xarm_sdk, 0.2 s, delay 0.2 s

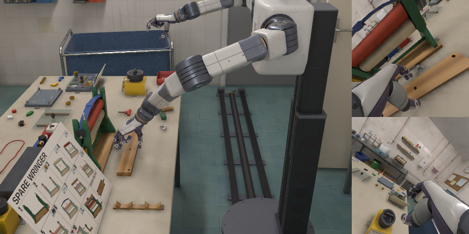R 574 -440 332, 49 -4 -87, 87 -8 49, 52, tips 15 13 124, 24 80 125, 7 80 125, -10 40 66, -22 39 59. L 627 166 38, 1 0 -100, -100 0 -1, 64, tips 15 -7 124, 24 -86 125, 6 -87 126, -10 -40 66, -21 -39 59. Base. Camera 348 1574 882, 6 -89 -45, -100 -5 -2
right.set_servo_cartesian([574.1, -440.5, 332.3, 150.4, -0.1, 85.0])
right.set_gripper_position(457)
right.move_thumb(15.3, 13.4, 124.3)
right.move_index(23.8, 79.8, 125.1)
right.move_middle(6.6, 80.3, 125.2)
right.move_ring(-9.7, 40.2, 66.1)
right.move_little(-21.8, 38.9, 59.2)
left.set_servo_cartesian([627.1, 166.4, 38.3, -179.6, 0.1, -89.8])
left.set_gripper_position(569)
left.move_thumb(14.9, -7.3, 124.5)
left.move_index(23.6, -86.4, 125.3)
left.move_middle(6.4, -86.7, 125.5)
left.move_ring(-9.9, -39.9, 66.1)
left.move_little(-21.4, -39.4, 59.1)
base.move(0.0, 0.0, 0.0)

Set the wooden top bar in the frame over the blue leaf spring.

right.set_servo_cartesian([573.7, -440.4, 333.3, 150.3, 0.0, 85.0])
right.move_thumb(15.4, 13.5, 124.3)
right.move_index(23.8, 80.7, 125.0)
right.move_middle(6.5, 80.8, 125.1)
right.move_ring(-9.7, 40.3, 65.6)
right.move_little(-21.6, 38.8, 59.3)
left.set_servo_cartesian([626.8, 163.6, 16.3, -179.4, 0.0, -89.7])
left.set_gripper_position(571)
left.move_thumb(15.0, -7.1, 124.4)
left.move_index(23.6, -86.6, 125.3)
left.move_middle(6.3, -86.5, 124.8)
left.move_ring(-9.9, -40.1, 65.6)
left.move_little(-21.1, -39.5, 58.9)
